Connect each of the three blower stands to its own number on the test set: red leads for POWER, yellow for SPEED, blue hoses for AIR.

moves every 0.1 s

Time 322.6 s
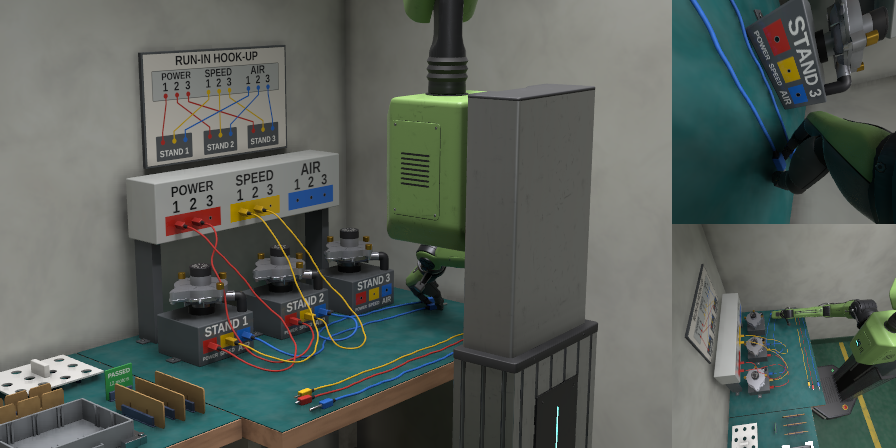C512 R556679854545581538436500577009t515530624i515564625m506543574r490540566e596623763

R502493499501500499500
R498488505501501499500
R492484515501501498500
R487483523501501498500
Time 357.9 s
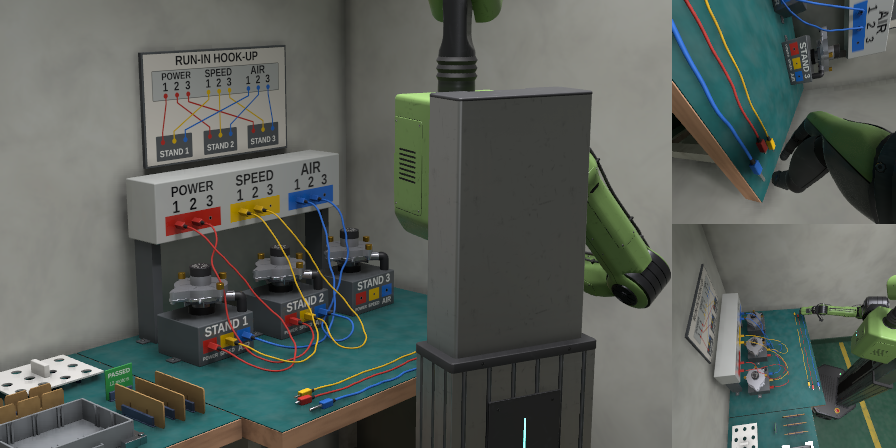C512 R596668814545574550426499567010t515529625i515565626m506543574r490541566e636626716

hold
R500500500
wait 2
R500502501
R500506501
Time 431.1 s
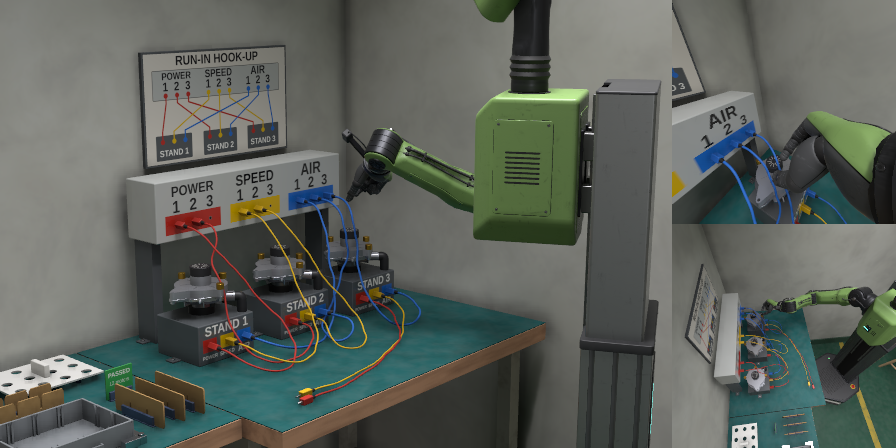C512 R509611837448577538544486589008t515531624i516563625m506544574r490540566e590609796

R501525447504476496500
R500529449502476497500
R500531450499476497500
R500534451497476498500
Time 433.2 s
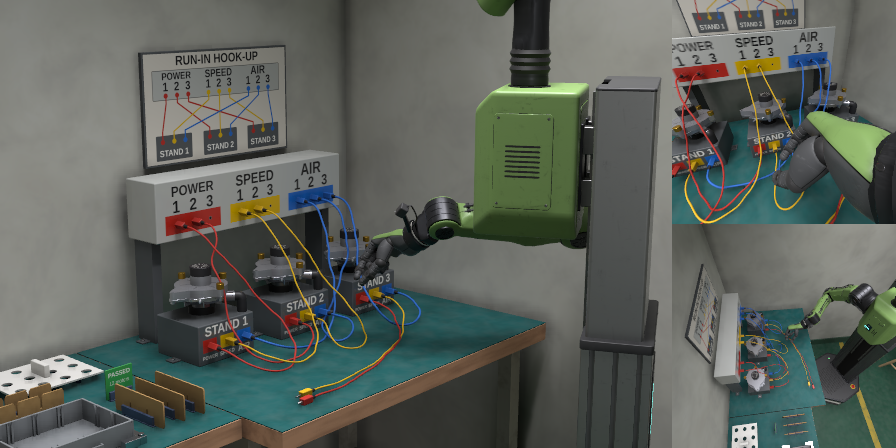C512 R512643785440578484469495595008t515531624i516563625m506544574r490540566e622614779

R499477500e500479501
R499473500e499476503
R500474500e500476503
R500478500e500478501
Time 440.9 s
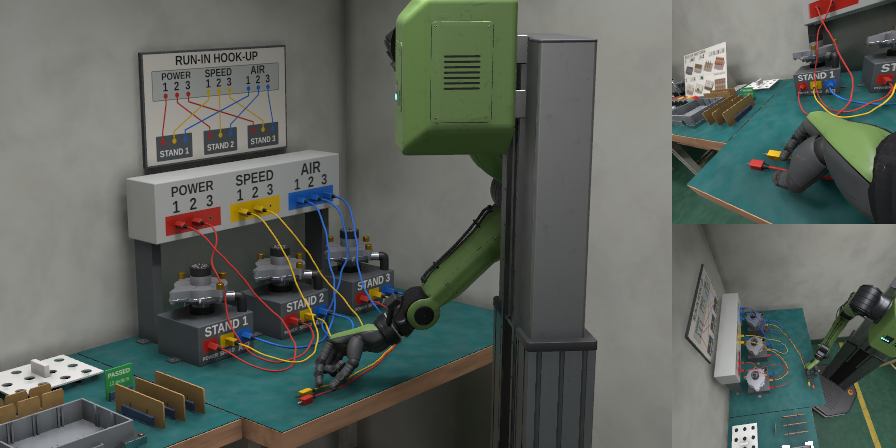C512 R495676717456570444422500562008t515531624i516563625m506544574r490540566e584590731

R498499498501500499500
R495499495
R490500491503499498500
R487501487505498497500
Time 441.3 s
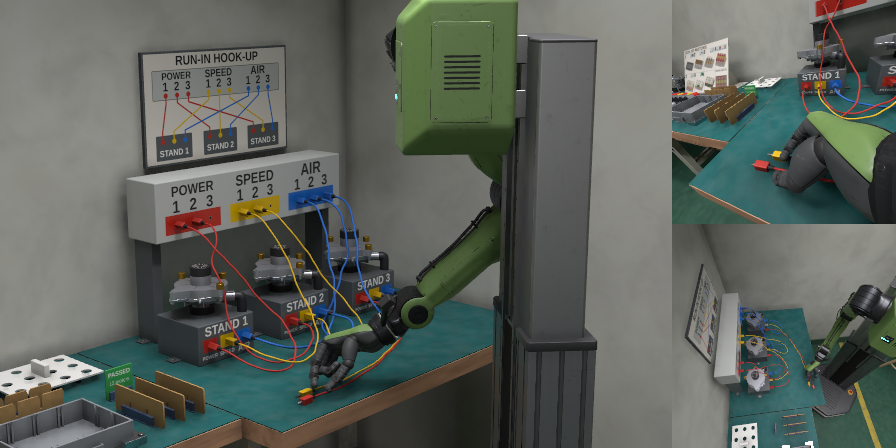C512 R492676714458573446421500561008t515531624i516563625m506544574r490540566e583590729

R486503485505498497500
R487506487503498498500
R491507491502499498500
R496506496i499500501
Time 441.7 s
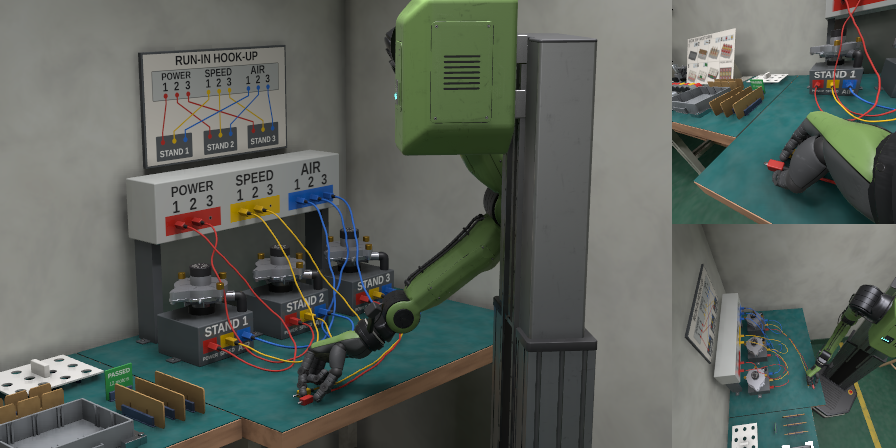C512 R487679709462577449420500559008t515531624i516563625m506544574r490540566e580594724

R499504499
hold
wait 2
Rt500504500i501494500
hold
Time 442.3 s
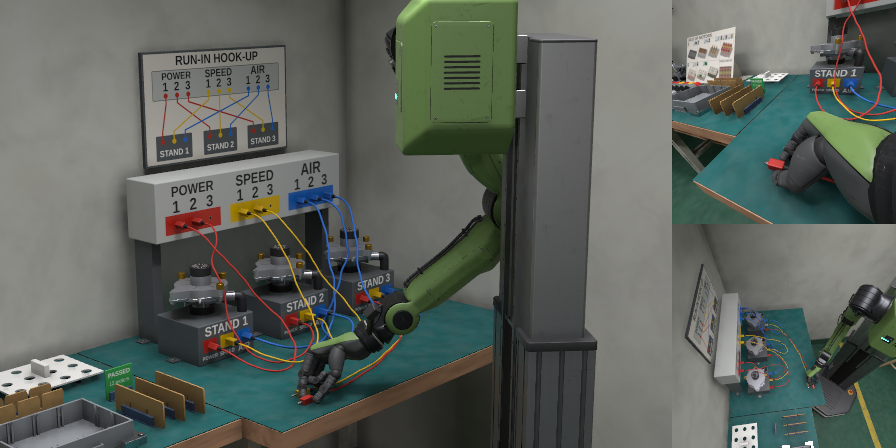C512 R487679709462577449420500560007t515531624i515562626m506544574r490540566e579594724

Rt500504500i501493499
Rt499500500i500497499
Rt500510497i502488496m500500499r500500499
Rt502520492i504479491m500500497r500500497
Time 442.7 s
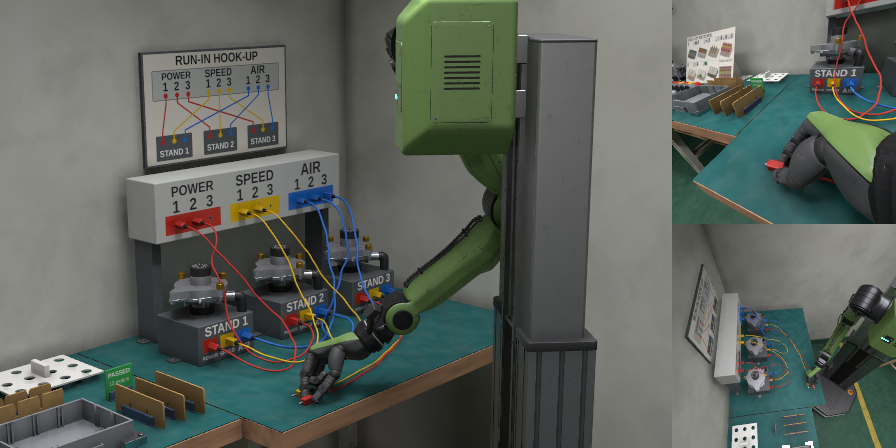C512 R487679709462577449420500560003t516533624i516557626m506544574r490540566e579594724

Rt502521492i504479491
Rt501517494i501482493m500500497r500500497
Rt501511497i499487495m500500497r500500497
Rm500500497r500500497
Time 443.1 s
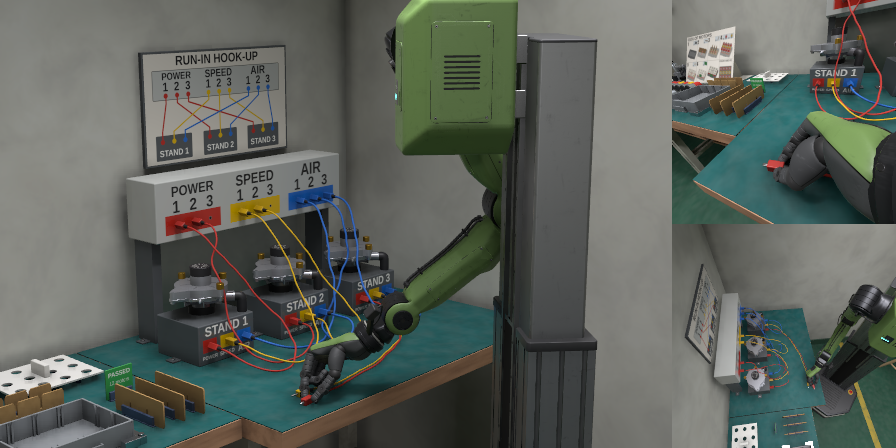C512 R487679709462577449420500560001t515535624i516557626m506544571r490540562e579594724

R500497500m500500497r500500497
R502490501500500501500m500500497r500501497
R502480504499500502500
R502472507t502512496m500500497r500501498
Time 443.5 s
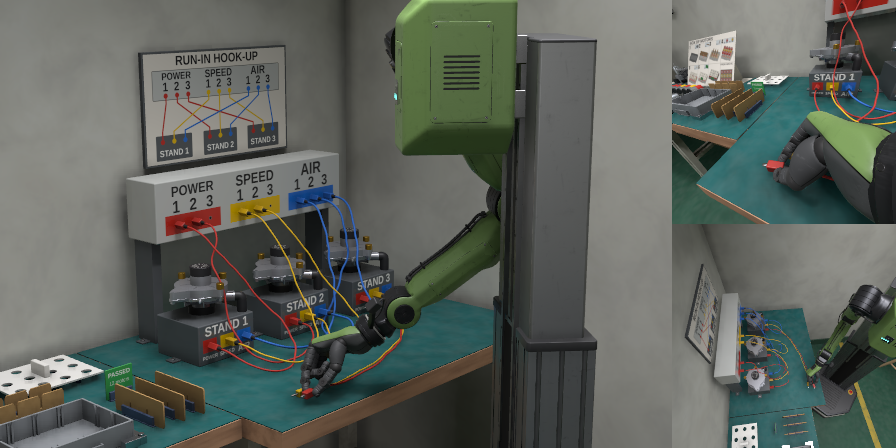C512 R488675710461576448420499560002t515534624i517557626m506544567r490541558e582592725

R500464513498500501500
R496456521496501499500t503514496i502486495m500500497r500501498
R491454527494503495500t502516494i502483493m500501498
R488457529493506491500t503519493i503481492r500501499
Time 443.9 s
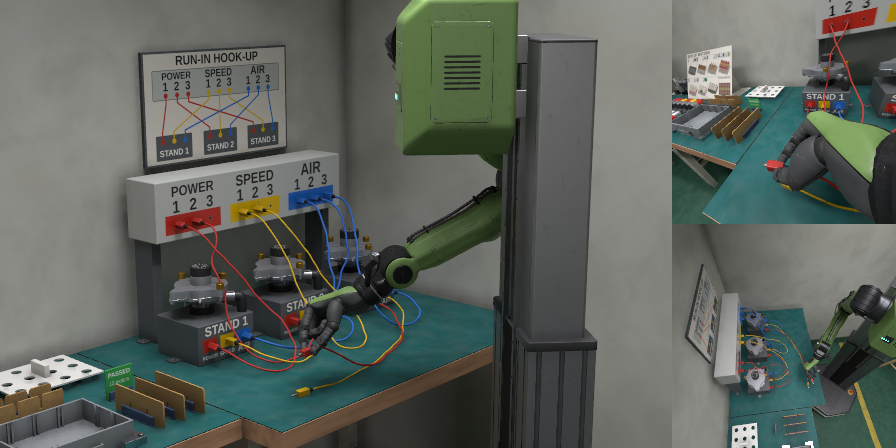C512 R486657718463575445421506561001t516534624i516557626m506544563r490542556e587585740

R485462530494509488500t503522491i504478490
R485467528497512487500t503524490i504475488
R485470527500514488500t503526489i503473486
R485472527502516490500t504525489
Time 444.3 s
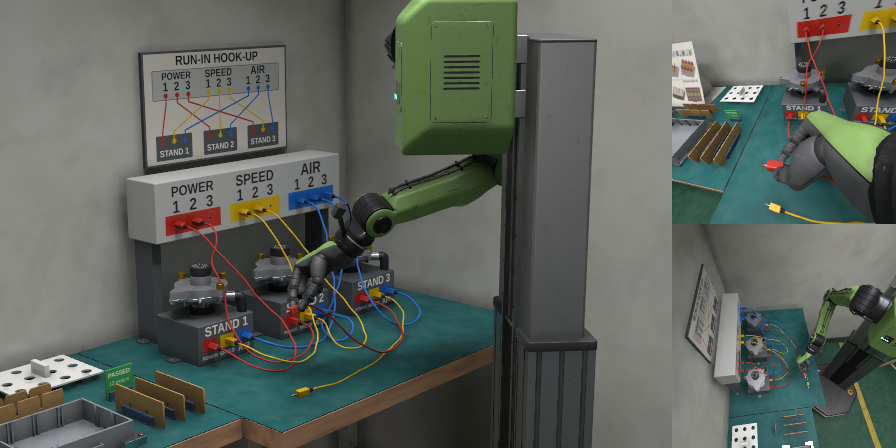C512 R480641731468578447435523572001t515535624i517557626m506545563r490543556e579577763

R484473529504519491500
R484474531505522493500t505526489
R484474533506524495500
R483475535507526497500
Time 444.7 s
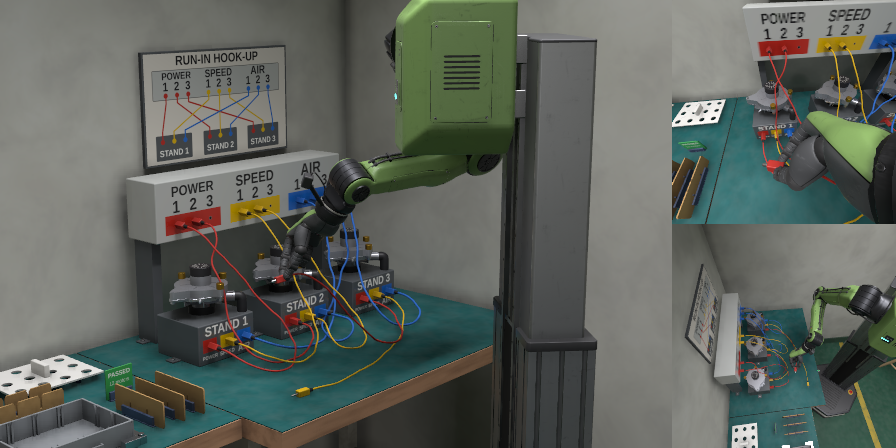C512 R474630745462585463464523590001t516535624i516556625m506545563r490543556e567574774

R482478537507527499500
R482480537506527501500
R482483538505528502500
R482486539505528502500
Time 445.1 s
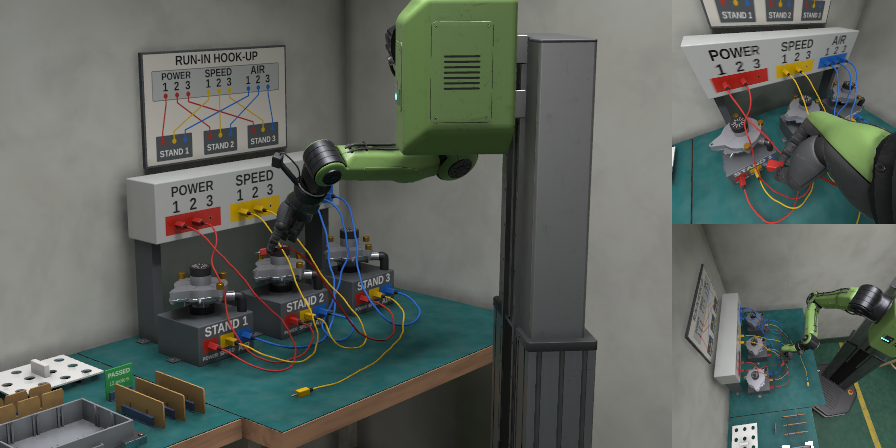C512 R467621760453587485498516599001t516535624i516556625m506545563r490543556e554578776

R481488539504528503500
R480490538503527504500
R480493539502527505500
R479495541502527506500
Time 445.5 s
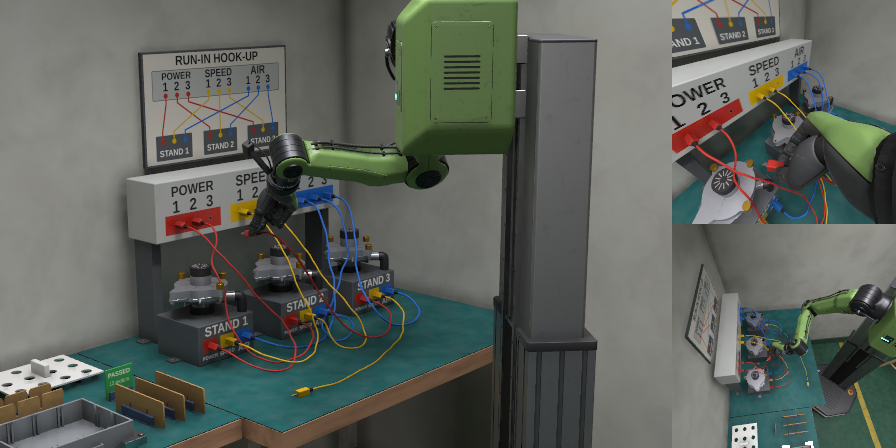C512 R457616779447584513542512590001t516535624i516556625m506545563r490543556e540582774

R476496543502524507500
R473498544501520507500
R473501541501514506500
R475502534
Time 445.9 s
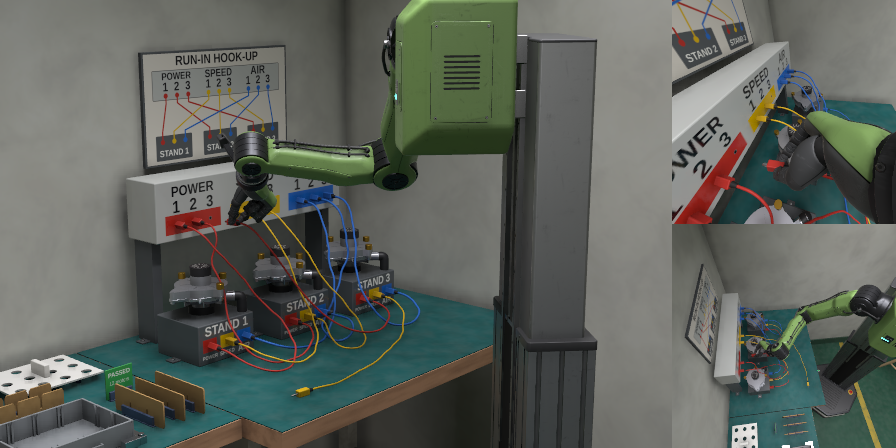C512 R445616798446578531566516573001t516535624i516556625m506545563r490543556e526582773

R479502526
R484501517500499501500
R491500509
R497500503t504523490i504477489
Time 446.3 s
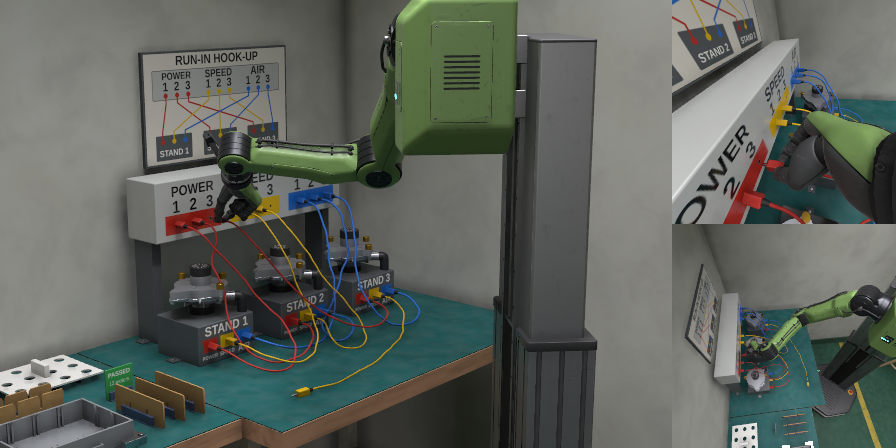C512 R438616806445578531566517573001t516535624i516556625m506545563r490543556e520581773

Rt503515495i502485494m500500499r500501500
R500500500t503511497i501488496
Ri502488496
hold
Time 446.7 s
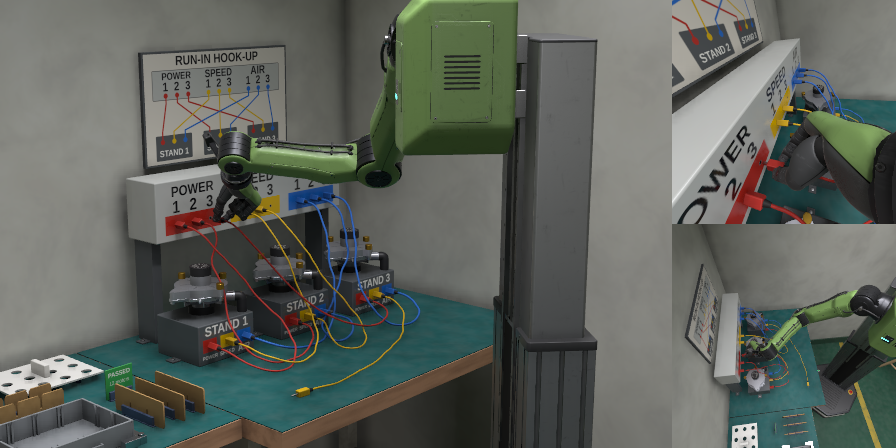C512 R438616807445578531566517573002t517534624i516557626m506545562r490544556e520581773

Rt502512496
hold
R500499501501498499500
R499499502501497499500
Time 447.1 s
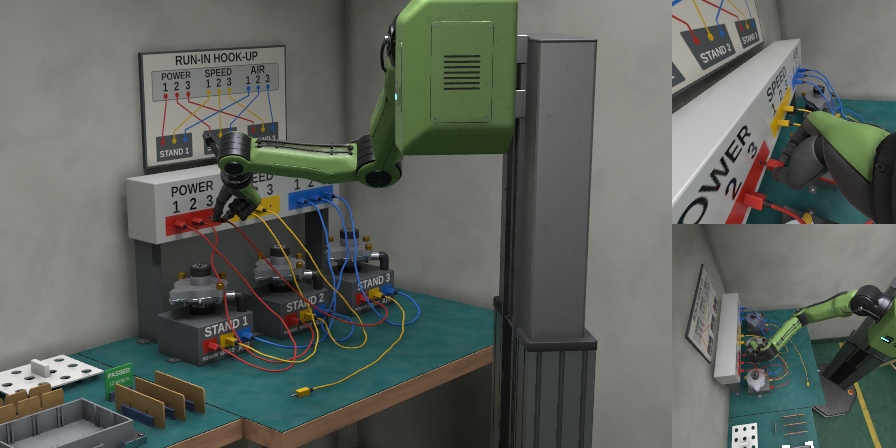C512 R438616807445578531565517574002t517534624i516557626m506545562r490544556e520581773

R498500502
R497500503500499500500
R496500503
R496500503t502514495i503485494m500500501
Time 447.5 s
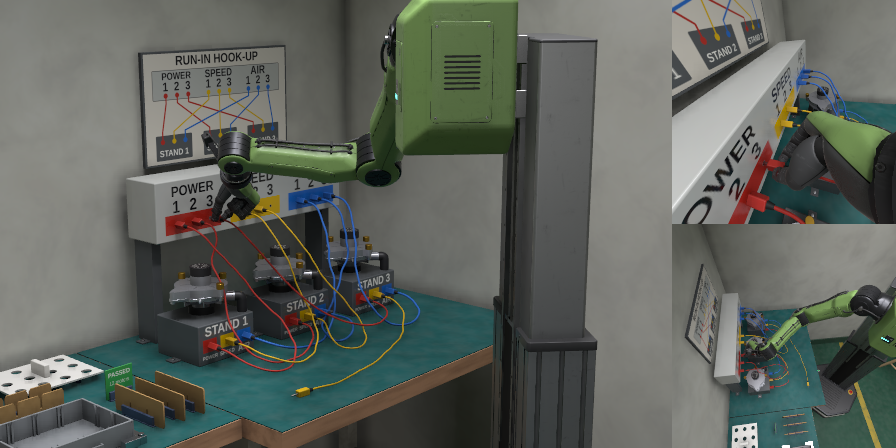C512 R437616808445578530564516575002t517534624i516557626m506545562r490544556e520580774

R497500503t502517494i503482493
Rt503520492i504479491
Rt503522491i504477489
Rt504525490i505474488
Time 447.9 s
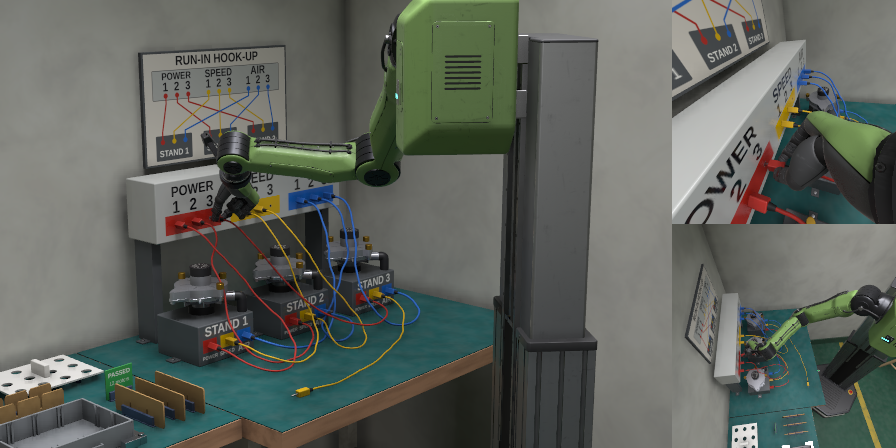C512 R436616808445578530564516575001t515535624i516557626m506545563r490544556e519580774

R497500501t505533483i507466480
R493499502499500501500t506537480i508461476
R491499503t506538479
R490499504i509461475
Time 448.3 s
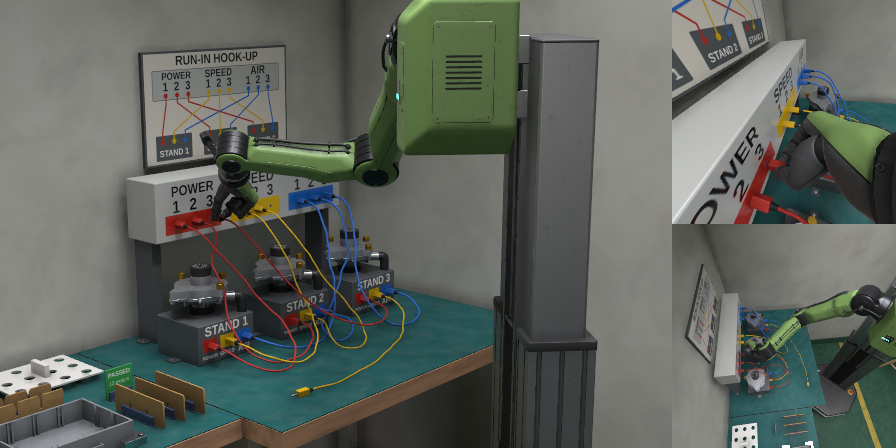C512 R436616809445578530564517575000t515537623i516558626m506545563r490544556e518580773

R489500504499499502500t507536480i509460475
R488500503
R488500504t506534481i509458474
R487500505
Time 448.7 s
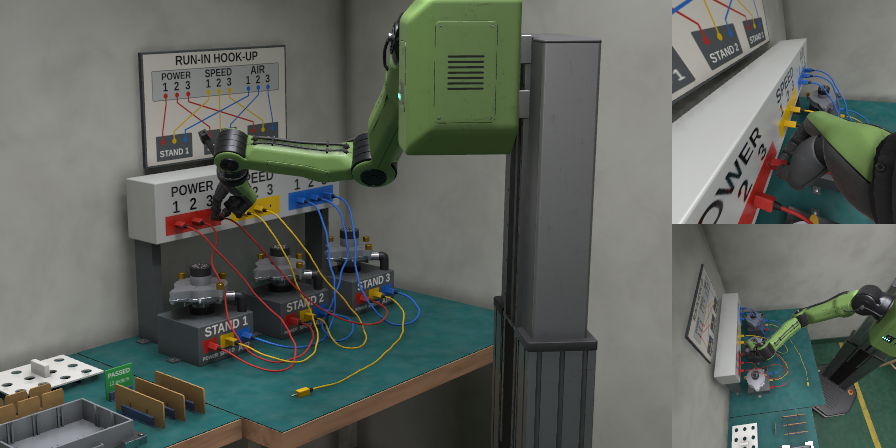C512 R435615809445578529564518575000t513540622i515560626m506545563r490544556e517580773

R487500505
R488502504500499502500
hold
R489502504
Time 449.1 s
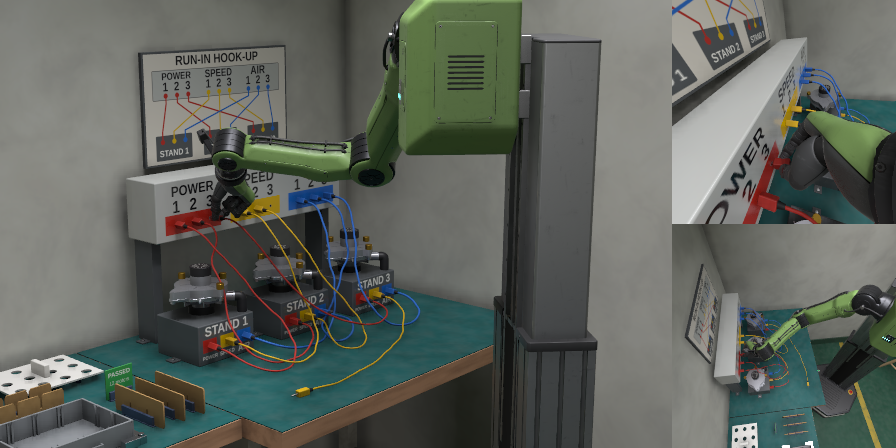C512 R434615809444578529564518574000t510543621i515563626m506545563r490544556e516580772

R490501504
R493501502
R496502501501498500500
R498502500
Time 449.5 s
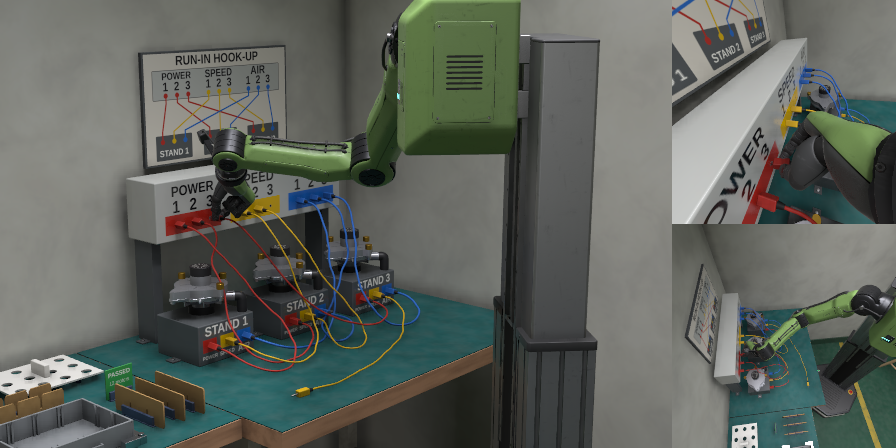C512 R434616809445578529564518575000t510542621i515563626m506545563r490544556e517580773

R499501499
R498501499
hold
hold
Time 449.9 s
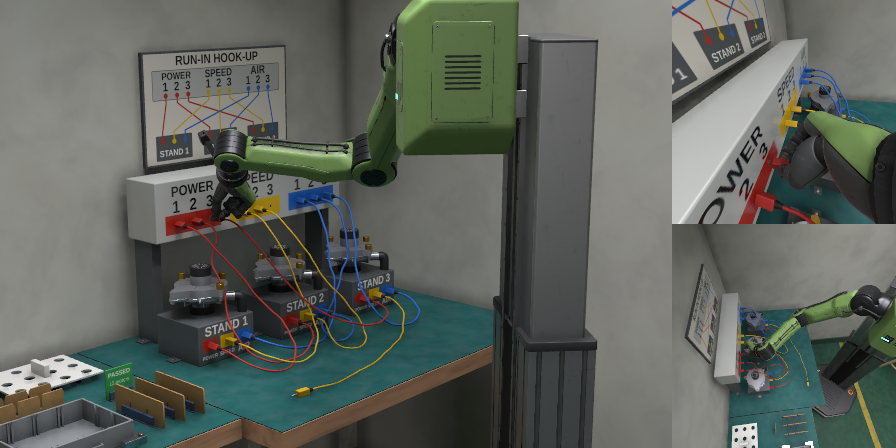C512 R434616809444578529564517575000t511542621i516563626m506545563r490544556e518580773

R497501500t505519491i505470488
R498501501500500500500t501503499i501495499
R499501501t500499500i500501500
R499501502t501499500i500503500
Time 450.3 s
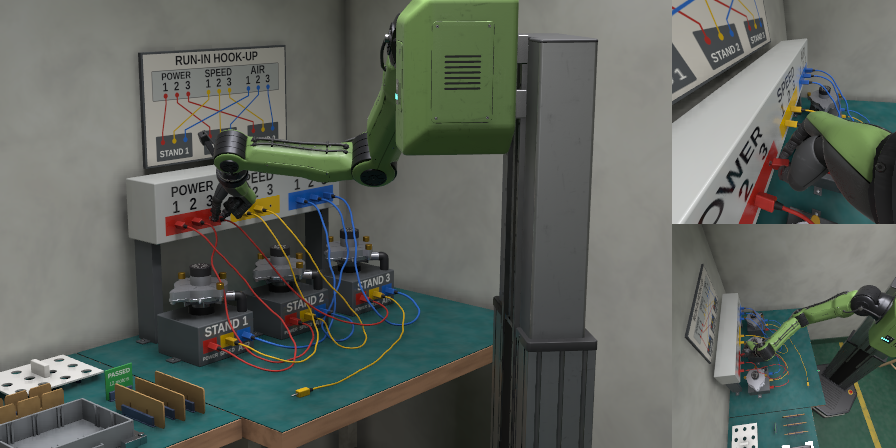C512 R434616809445578530564517575000t510540621i516563627m506545563r490544556e518580773

Rt501498500i500504500
R501500501t501494500i499505499m500500502r500499502
R504495499502498499500t503491502i499502499m500501504r500498505
R506490497503496499500t504490502i499500499m500499506r500499505
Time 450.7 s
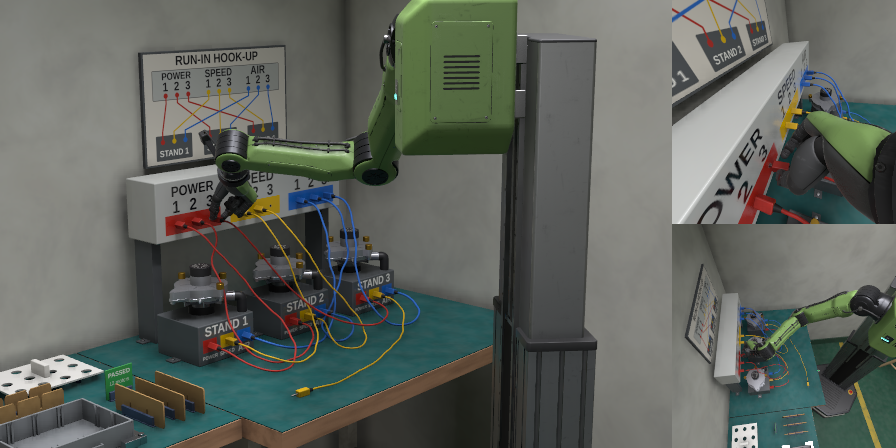C512 R435615809445578530562515577010t513532623i515568626m507545566r490542559e519580774

R506488495505492498500t503494502i500498500m500499504r500499505
R505488494506487496500m500498505r500499505
R503487494507484494500m500499505
R501488492507481494500r500499503
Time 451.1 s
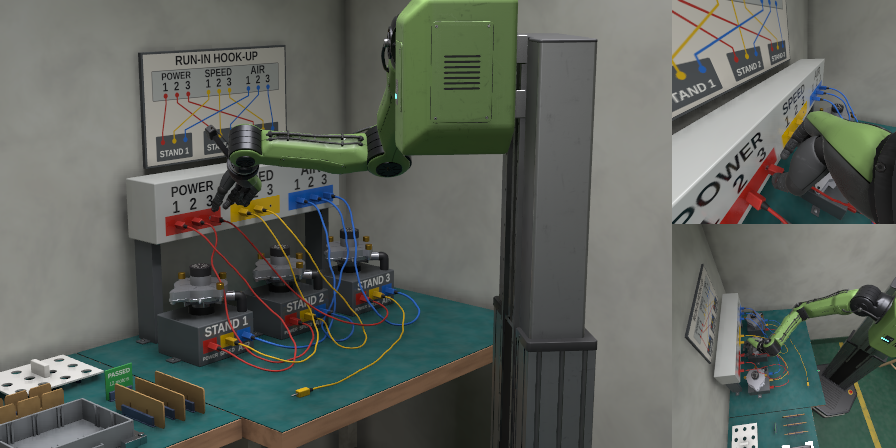C512 R437610807444578527549505587012t515528624i515567626m507543572r490541564e525576779

R499490490508478493500
R498491488509476493500m500501501
R497493486509475493500
R495495484509475492500
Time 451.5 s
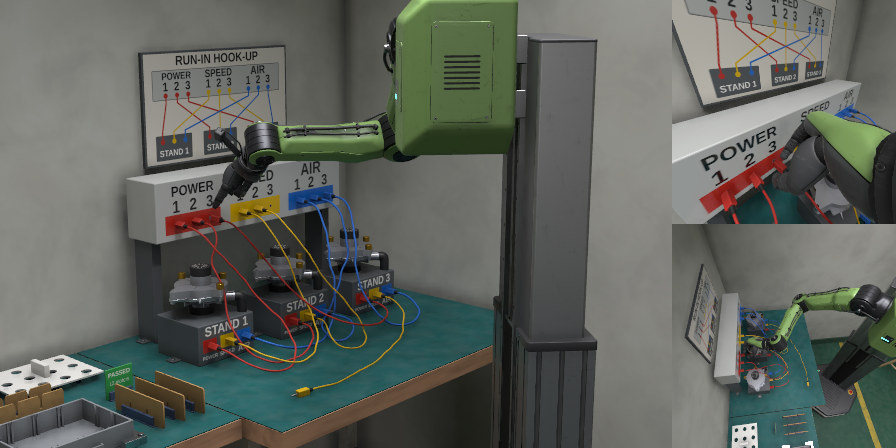C512 R437606801445582516510487599013t515528624i515566626m507544574r490540566e532570785

R493496483509475492500
R492498483509475493500
R491500483509474494500
R490500484509474495500
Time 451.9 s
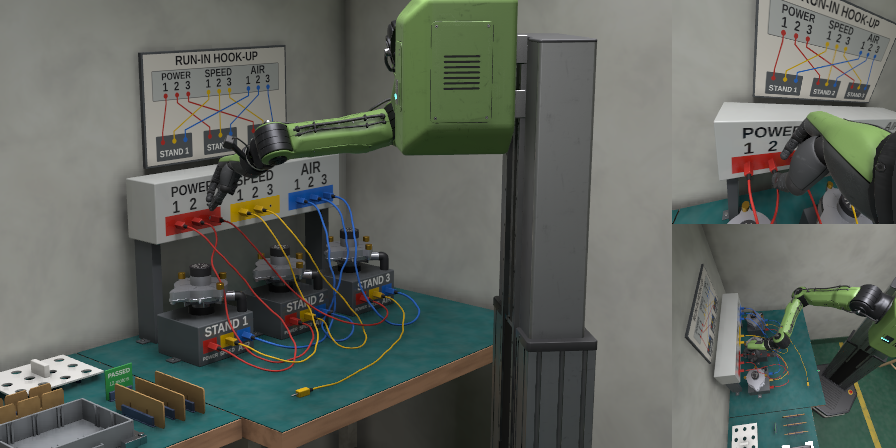C512 R433605793449586507470475592013t515528624i515566626m507544574r490540566e536563789

R489501485508474496500
R488502486509473497500
R487503487509473497500
R487503487509474499500
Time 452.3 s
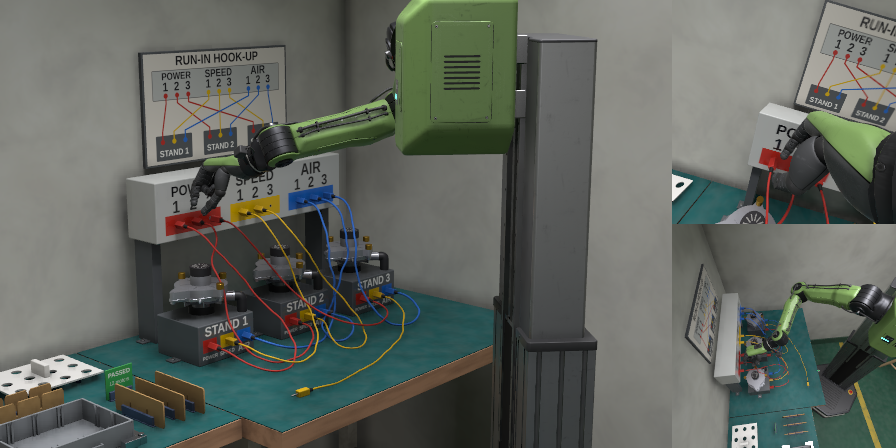C512 R429605788452588500439466572013t515528624i515566626m507544574r490540566e537558792

R487502488509474500500
R489502489509474502500
R490501491509474503500
R492500493509474505500
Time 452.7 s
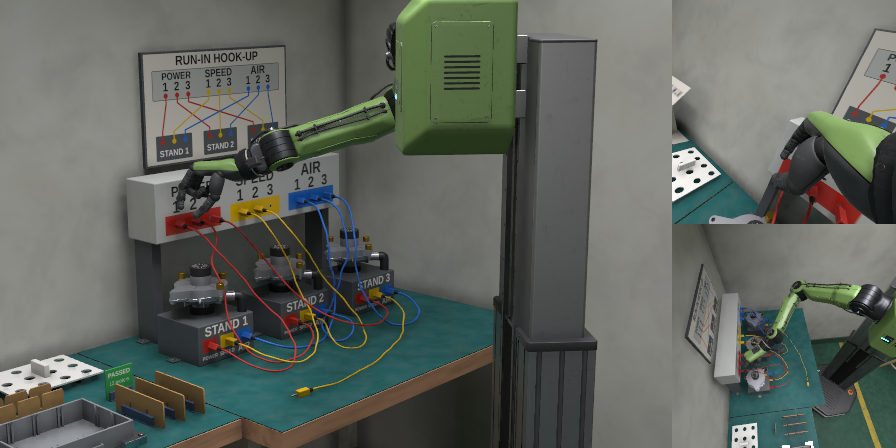C512 R423606782451587493416455532013t515528624i515566626m507544574r490540566e537555793

R494500495509474507500
R497500497510475508500
R500499501510476509500
R504498506509478510500
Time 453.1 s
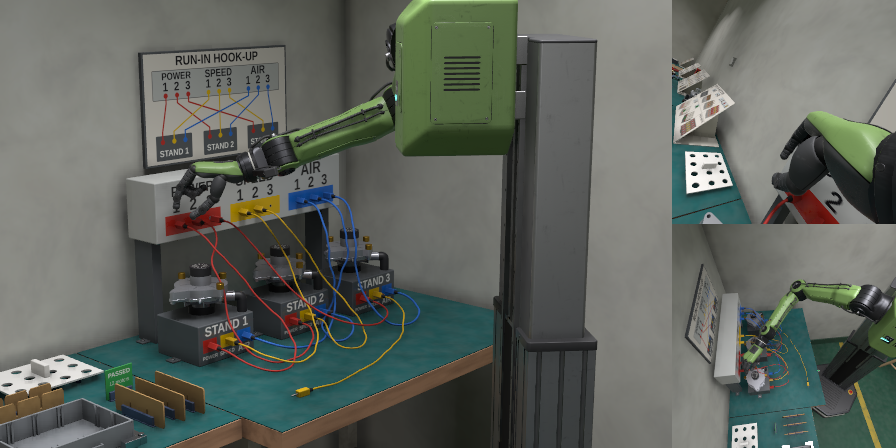C512 R422606782444582486418443492013t515528624i515566626m507544574r490540566e536555794

R508498510509480511500
R513498514510481512500
R518500517510482513500
R523501521511483513500
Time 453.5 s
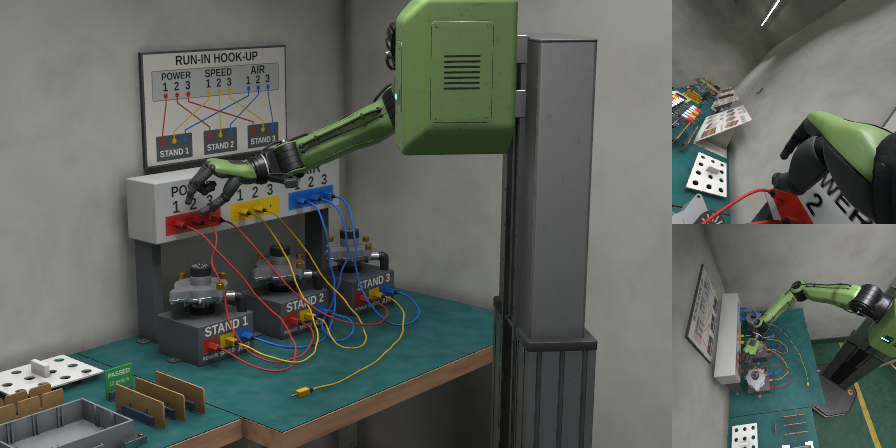C512 R427605788435574481434433465013t515528624i515566626m507544574r490540566e536555793

R527502527514486513500
R530504531515488513500
R530508530514493512500
R526510527512497509500
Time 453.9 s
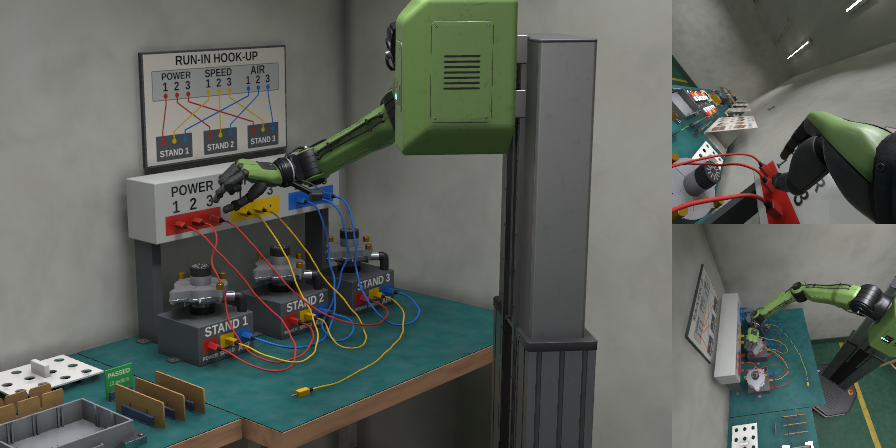C512 R440608803424563485457433439013t515528624i515566626m507544574r490540566e536557793

R519509520509500506500
R513508512506501503500
R506505506
hold
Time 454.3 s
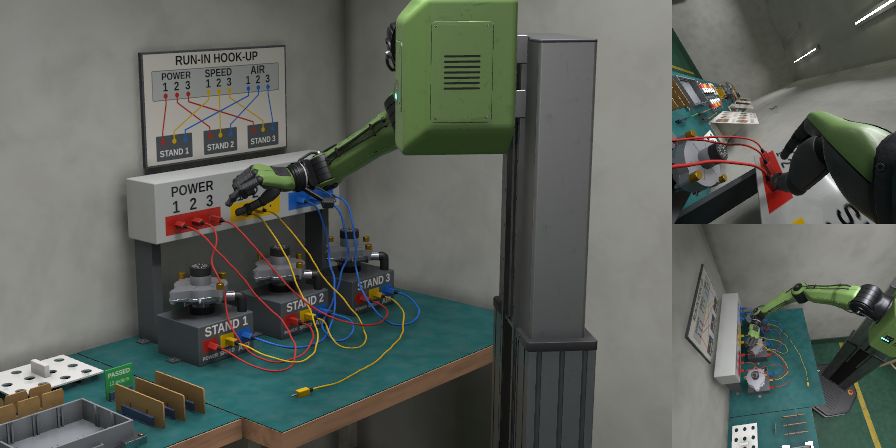C512 R445611808421560490460436435013t515528624i515566626m507544574r490540566e537558792

R500500500500500500500
hold
R499500499t500502500i500498499
R497501499501501500500t501504499i501493498
R494503500502503499500t500501501i500498500
R490505501504505497500t501504499i501495499r500500499
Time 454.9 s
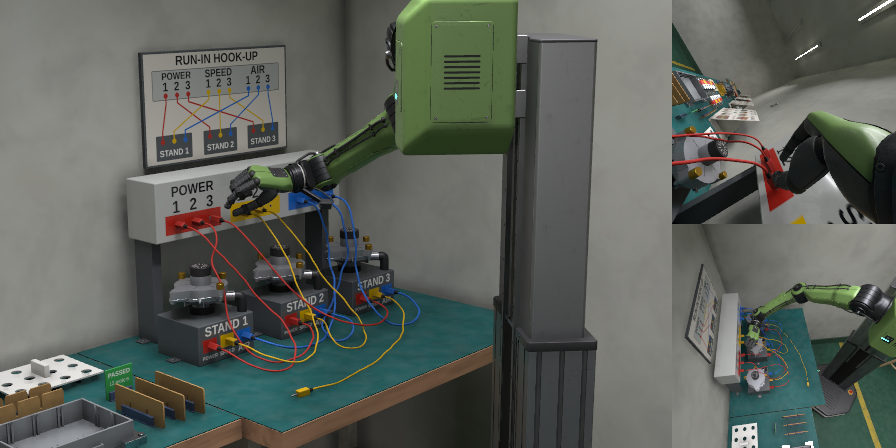C512 R443612808421561494457438435008t515530624i515563625m507544574r490540566e537559792

R487508500506507495500t501510497i501490497m500500497r500500497
R485509500508508494500t500499500i499502500m500500501r500500501
R486509500508508494500
R489507500506507496500r500500502
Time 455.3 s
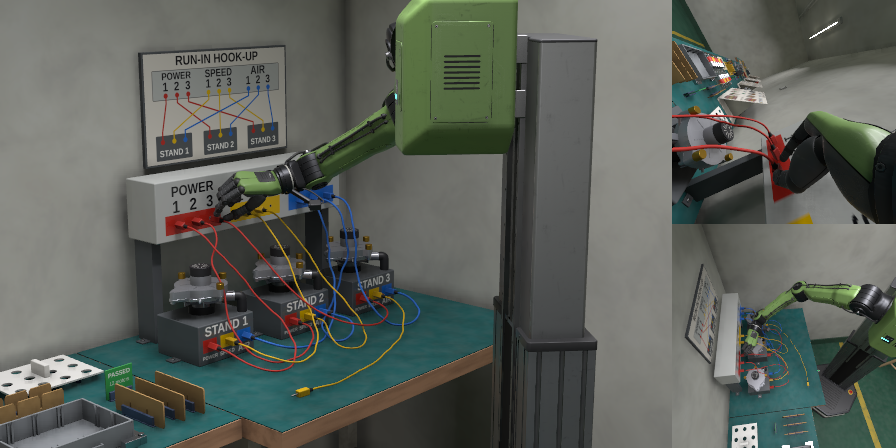C512 R437616808427567510445449434008t515531624i515563625m507544574r490540566e538557792

R493505500503505498500
R497503500
hold
hold
hold
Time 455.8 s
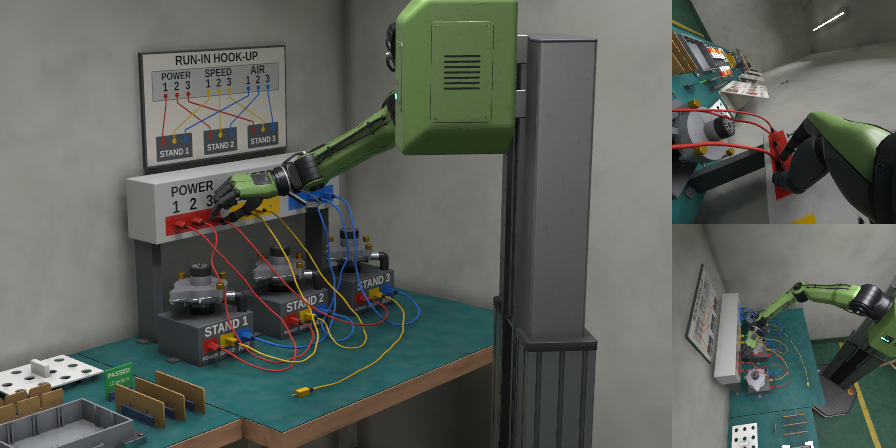C512 R436617809428568513442451435009t515529624i515564625m507544575r490540566e538558792

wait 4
R499499499t500505500i500497500
R499499499501500500500
R499499500t500505500i500496500
R499499500t500499500i501496500
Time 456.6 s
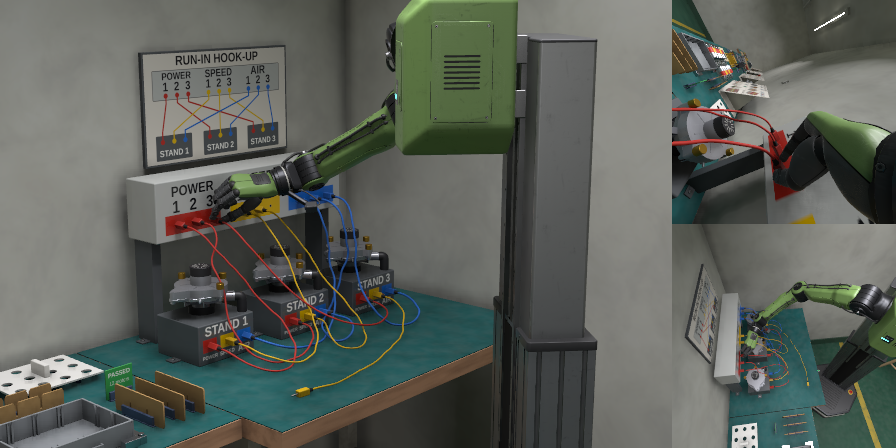C512 R436617809428568514442451435005t515533624i515561625m507544575r490540566e538557792

R498499500500501500500
Rt500506499i500496499m499500499
Rt502518494i502488495m500500497r500500497
Rt503528489i504479490
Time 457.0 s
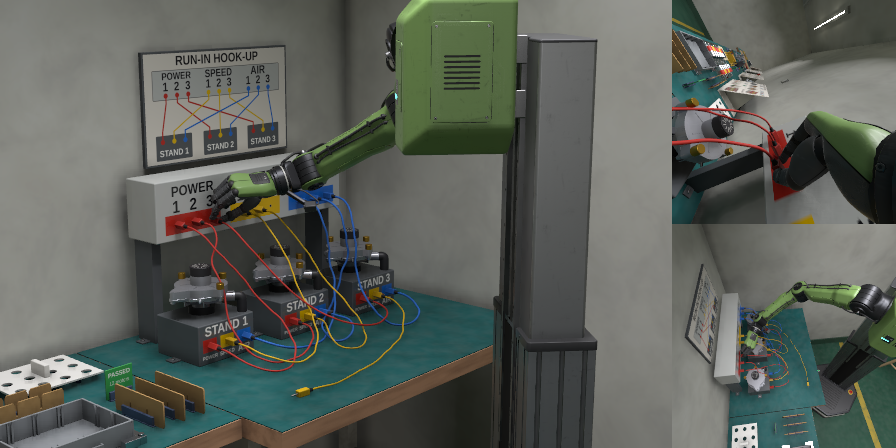C512 R435616809428568514441451435002t515534624i516558625m506544574r490540566e538557792

Rt503528488i505476489m500500497r500500497
Rm500500497r500500497
Rm500500497r500500497
Rm500500497r500500497
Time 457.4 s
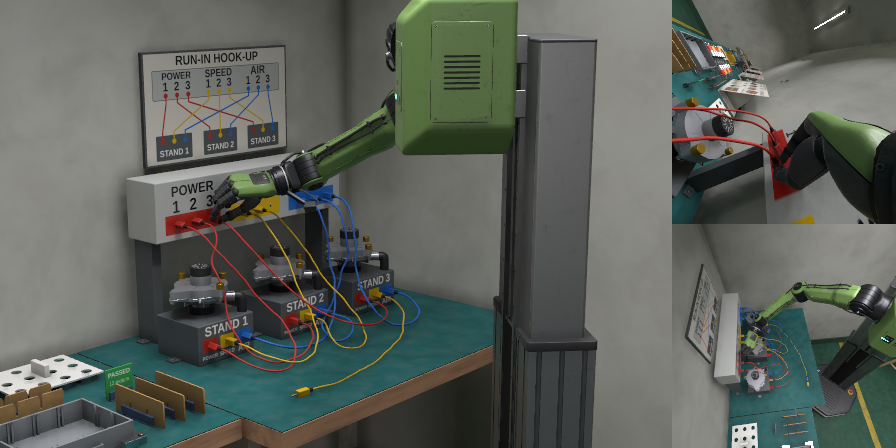C512 R435616809428568514441451435000t516535624i516558625m507544570r490540561e538557792

Rm500500497r500500497
hold
Rm500500497r500501497
hold
Rm500500497
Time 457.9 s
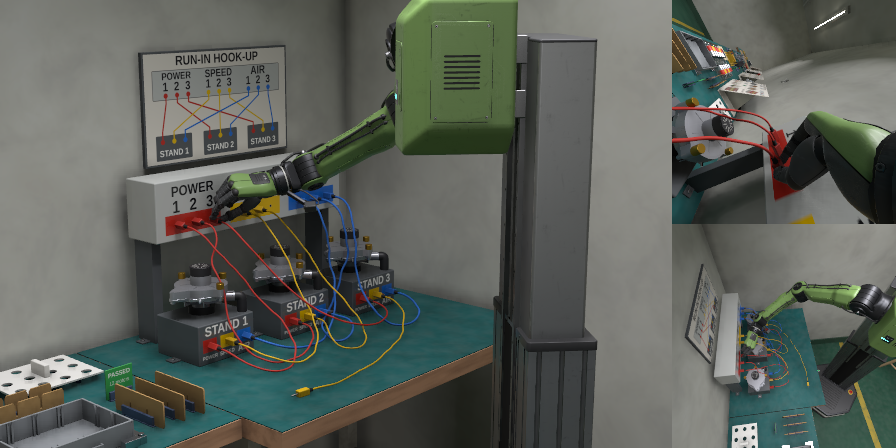C512 R435616809428568514441451435001t516536624i516558625m507545565r490541557e538557792

Rm500500497r500501499
R500499500502500500500t504536481i507467481r500502499
R500499502505499501500t505538479i508465479
R500499505506499501500t505539478i508464478
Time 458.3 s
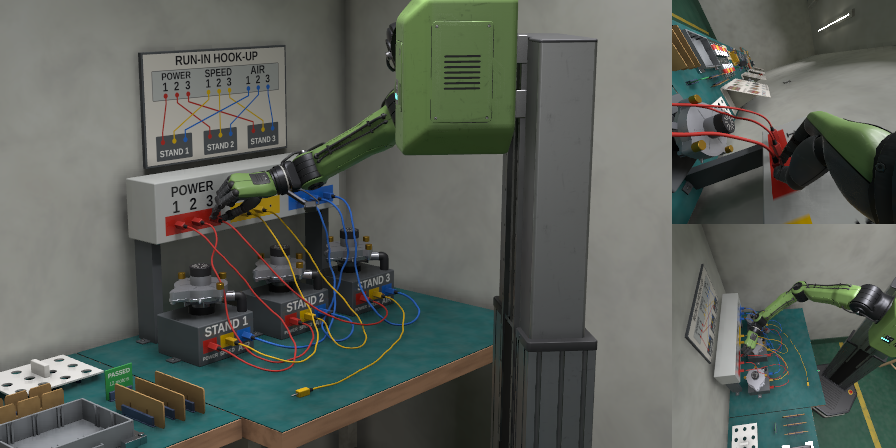C512 R435616809427566516443454432000t516536623i516558625m507545563r490543556e538557792

R498501506503502501500
R496503508500504502500
R495504510499504503500
R495504511499504503500
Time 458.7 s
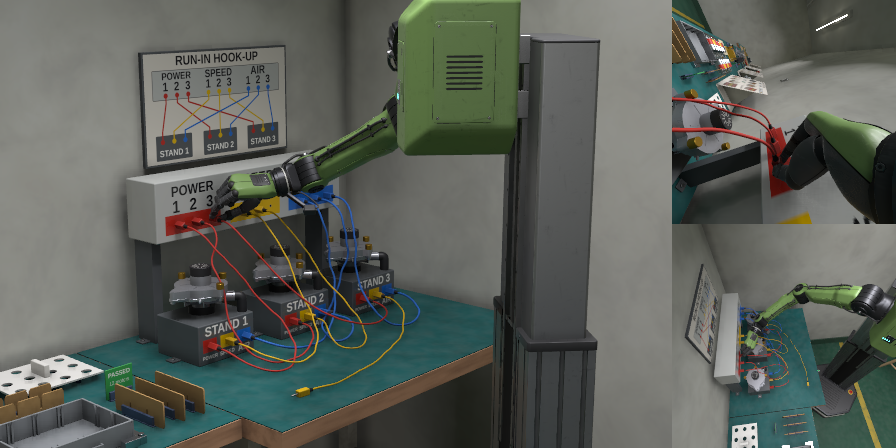C512 R435616810425563519442451434000t519537623i516558625m507545563r490543556e537560791

R495505512499504502500
R496505511499503501500
R497504510500503501500
R496505510500503501500
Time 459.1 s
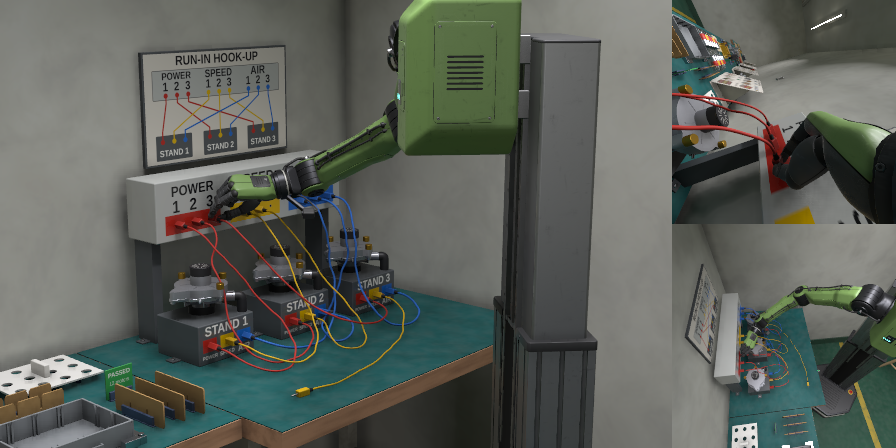C512 R434616811423561519443449436000t519539623i516559625m507545563r490543556e537562790

R495506510499504501500
R495506510
R495505510
R496504508501501498500
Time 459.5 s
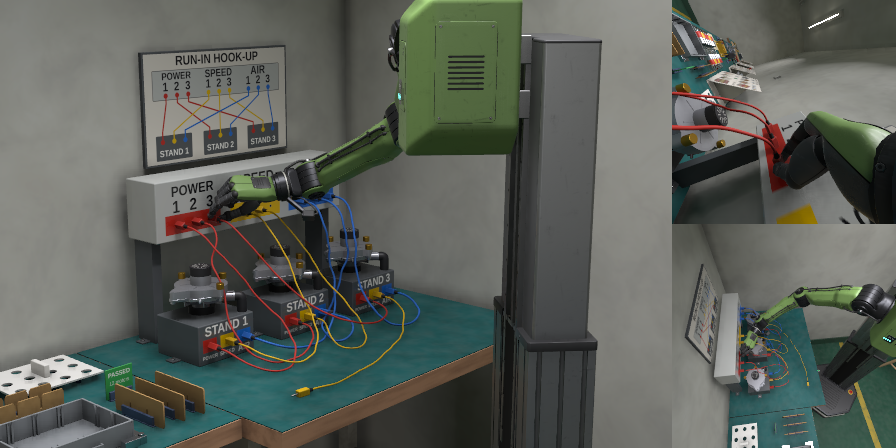C512 R434617812423561520443447437000t519540622i516561625m507545563r490543556e536564789

R498502504503499495500
R500500501503497494500t502535480i508460476m500501500
R502500499503497495500
R502500498502498496500
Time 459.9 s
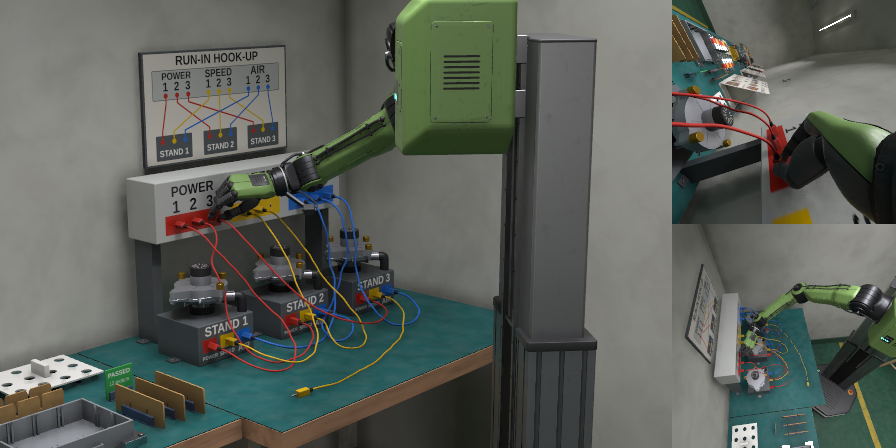C512 R434617811426565519442454432000t519540623i516560625m507545562r490543556e537559792

hold
hold
Rt502528486i506469485
Rt500510496i502489496
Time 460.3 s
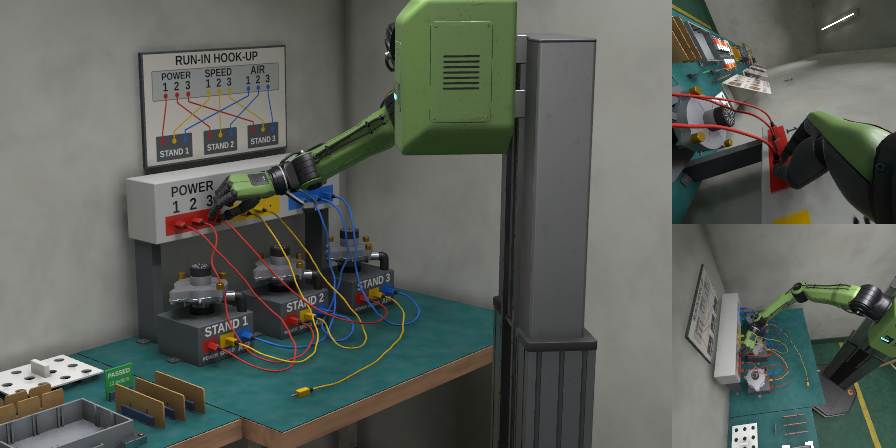C512 R434617811427566519442455432000t518539623i516560625m507545562r490543556e537557792

Rt500499500i500501500
Rt500498500i500502500
Rt500497500i500503500
hold
